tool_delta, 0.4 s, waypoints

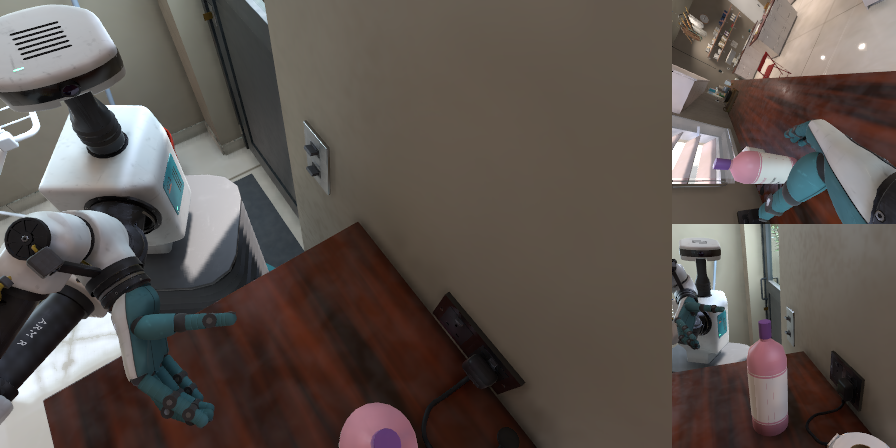R -146 479 86, 97 12 -22, -25 42 -87, 96, tips 15 -12 123, 21 106 124, 4 106 125, -13 107 122, -28 104 102. Camera 709, 0 86 51, 100 0 0

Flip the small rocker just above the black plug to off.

R500500500500500500495t537527501i501509496m500509499r500504499
